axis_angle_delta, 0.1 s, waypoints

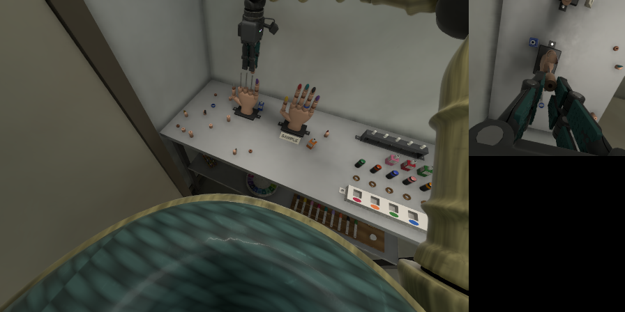R 765 251 1013, -1 0 -100, -100 5 1, 17. Camera 115 29 1367, 51 23 -83, 41 -91 0

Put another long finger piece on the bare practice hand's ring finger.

position: 0.0 0.0 -1.0; rotation: -0.24 0.12 0.96 0.4; gripper: 0.0
